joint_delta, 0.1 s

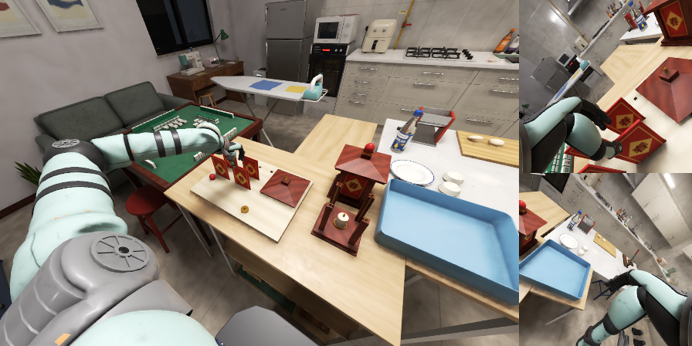R joints 93 103 -48 131 -129 120 -146, 378 -321 428, -1 0 -100, 92 -40 -1, 81, tips 13 -10 103, 18 89 104, 3 90 105. L joints 39 90 -44 103 76 -50 55, 517 435 167, 6 0 -100, -100 -6 -6, 30, tips 13 -18 105, 18 -61 105, 3 -60 105. Torso joints 258. Base. Head 33 38. Camera 122 48 610, 59 43 -68, 54 -84 -6

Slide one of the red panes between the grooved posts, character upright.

L496494498498487500510501t500500500i500501500m500500500 B500500500 E499499
